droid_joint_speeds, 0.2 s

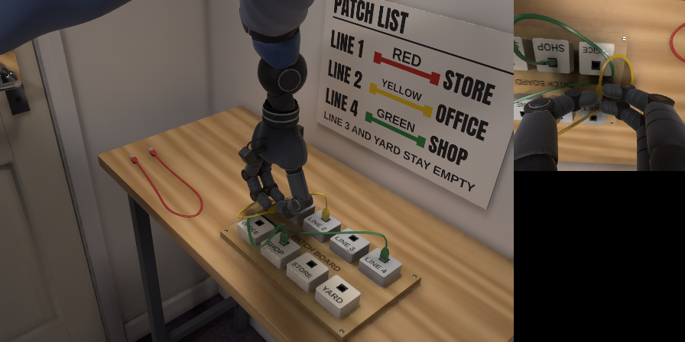R joints -11 114 -14 113 -58 12 66, 514 -695 46, -1 0 -100, 64 77 0, 4, tips 0 -14 159, 15 13 160, -15 11 161. Torso joints 657. Base. Camera -202 -790 605, 82 15 -55, 19 -98 1

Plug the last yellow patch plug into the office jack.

[-0.02, -0.02, 0.00, -0.01, 0.01, -0.02, -0.01, 1.00, 0.000, 0.000, 0.000, 0.000, 0.000, 0.000, 0.000, -0.006, -0.003, 0.000, 0.000, 0.000, 0.00]
